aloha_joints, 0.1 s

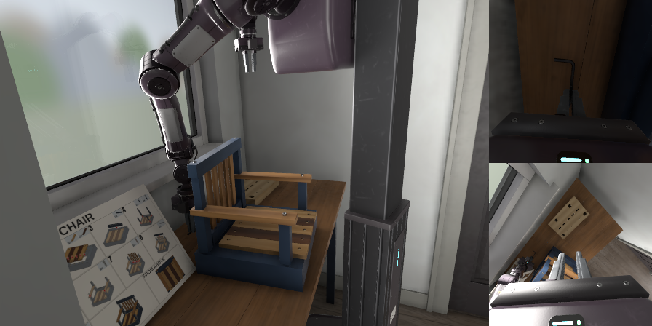R joints 135 38 -130 98 -77 32 -14, 505 -239 577, 0 0 -100, -42 -91 0, 20. L joints 58 22 -124 57 -38 -4 -117, 433 207 55, -1 1 -100, -94 -35 1, 4. Torso joints 947. Base. Camera -332 725 546, 66 -70 -29, -74 -67 -7
[1.016, 0.379, -2.156, 0.995, -0.662, -0.070, -2.035, 0.04, 2.365, 0.660, -2.270, 1.705, -1.339, 0.567, -0.246, 0.18, 0.947, 0.000, 0.000, 0.000]

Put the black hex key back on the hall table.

[0.944, 0.303, -2.167, 0.837, -0.622, -0.026, -2.062, 0.00, 2.365, 0.660, -2.270, 1.705, -1.339, 0.567, -0.245, 0.18, 0.947, 0.000, 0.000, 0.000]
